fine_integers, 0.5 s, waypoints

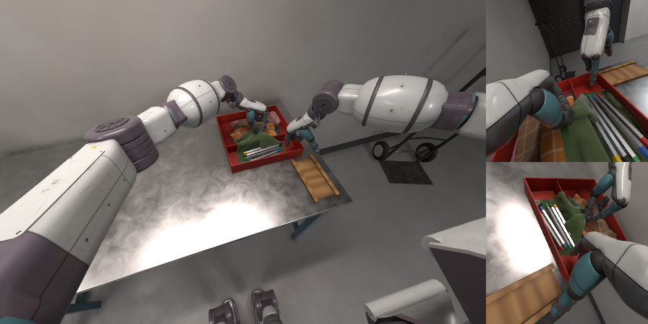R 584 -389 90, -29 -27 -92, 74 54 -39, 85, tips 21 -14 152, 21 129 153, 9 54 93. L 743 -252 81, -30 -15 -94, -9 99 -13, 0, tips 20 -48 151, 25 -66 153, 8 -56 79. Base. Head -14 54. Camera 164 -18 673, 56 -14 -81, -25 -97 0
58383,-38921,8992,-13265,-26355,5714,8490,2114,-1350,15190,2145,12949,15276,876,5411,9262,74278,-25215,8128,1025,-28176,2014,0,1992,-4796,15149,2529,-6625,15327,846,-5578,7872,0,0,0,-2502,9512

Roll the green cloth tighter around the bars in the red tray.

58203,-37134,8475,-16012,-22941,5405,8504,2120,-1361,15210,2135,12965,15283,875,5413,9240,74295,-25219,8123,1024,-28175,2019,0,2484,-7548,13975,3002,-4067,14103,846,-5583,7866,6,9,1,-2481,9511
